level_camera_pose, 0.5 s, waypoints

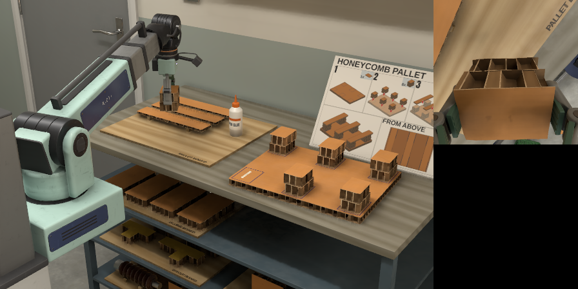R -162 675 1856, -1 100 1, -5 1 -100, 73. Camera 843, -1 41 91, 100 2 0
R459669714499600501495501400073

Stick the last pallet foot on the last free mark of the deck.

R497675674500600500463500407072
